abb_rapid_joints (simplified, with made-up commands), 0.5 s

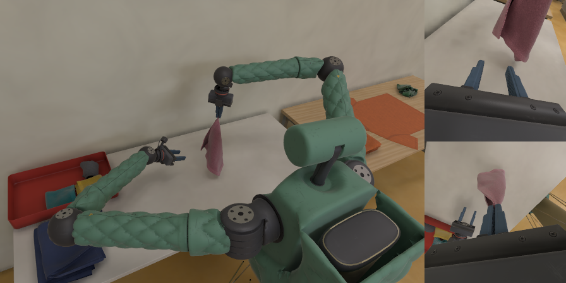R joints 117 32 -104 109 111 -84 117, 689 -29 1206, 0 0 -100, -69 -72 0, 3. L joints 76 61 -93 111 137 -32 -70, 724 157 973, 13 -89 -44, -99 -14 -1, 43. Torso joints 704. Base. Camera -257 599 1990, 64 -41 -65, -48 -88 9
T_ROB_R: MoveAbsJ [116.7,32.0,-103.7,109.2,111.3,-83.6,117.3], v10, fine, tool0;
T_ROB_R: g_MoveTo 2.5;
T_ROB_L: MoveAbsJ [75.7,61.1,-92.7,111.1,136.5,-31.6,-69.5], v10, fine, tool0;
T_ROB_L: g_MoveTo 42.9;
Set_torso [704.3];
Set_base [0.0,0.0,0.0];

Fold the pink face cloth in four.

T_ROB_R: MoveAbsJ [118.5,31.7,-106.2,110.3,111.9,-81.7,134.5], v20, fine, tool0;
T_ROB_R: g_MoveTo 0.0;
T_ROB_L: MoveAbsJ [73.9,58.5,-92.1,111.0,138.3,-26.3,-70.5], v80, fine, tool0;
T_ROB_L: g_MoveTo 39.9;
Set_torso [705.4];
